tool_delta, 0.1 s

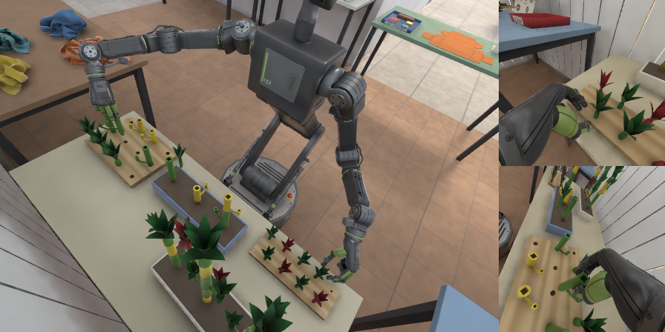R -447 702 746, 0 100 -1, 41 -1 -91, 18, tips 15 28 124, 24 62 125, 6 60 125, -10 41 57, -22 42 51. L 381 838 222, -60 77 -22, -33 1 94, 28, tips 15 -25 125, 24 -68 125, 6 -68 125, -10 -41 66, -21 -39 60. Base. Camera 872, 10 79 61, 99 -13 0

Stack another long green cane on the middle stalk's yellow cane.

R514531458500500506485t501508498i499497499m499496499r499500500l500500500 L500500500500500500501t500500500i500500500r500500500l500500500 B500500500
